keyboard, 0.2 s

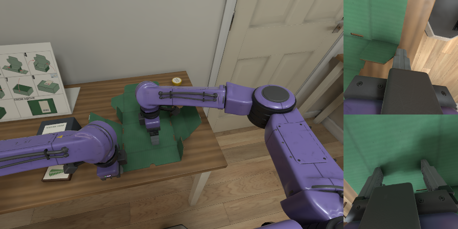R -72 553 379, 0 100 0, -19 0 98, 84. L -175 523 209, -2 100 8, 20 8 -98, 0. Base. Camera 568, 0 76 65, 100 0 0

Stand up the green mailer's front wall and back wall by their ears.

R> f1 L> a3 r15 w15
